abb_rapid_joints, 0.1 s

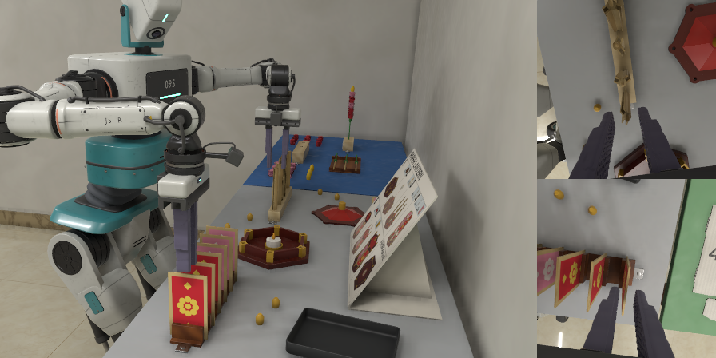R joints 91 72 -87 92 90 -93 9, 451 -449 161, 0 0 -100, 18 -98 1, 20. L joints 94 54 -87 122 95 -94 -11, 379 211 177, 0 1 -100, 98 19 0, 32. Torso joints 315. Base. Camera 869 -1168 559, -33 90 -28, 93 36 3
T_ROB_R: MoveAbsJ [90.7,72.4,-87.2,92.2,90.1,-93.5,9.4], vmax, fine, tool0;
T_ROB_R: g_MoveTo 20.1;
T_ROB_L: MoveAbsJ [93.7,53.7,-87.1,121.6,94.9,-94.3,-10.7], vmax, fine, tool0;
T_ROB_L: g_MoveTo 32.3;
Set_torso [315.0];
Set_base [0.0,0.0,0.0];

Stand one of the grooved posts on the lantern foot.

T_ROB_R: MoveAbsJ [90.7,72.4,-87.3,92.2,90.1,-93.4,9.4], vmax, fine, tool0;
T_ROB_L: MoveAbsJ [92.0,53.9,-90.1,122.0,91.7,-91.0,-10.7], vmax, fine, tool0;
Set_base [-0.2,0.0,0.0];
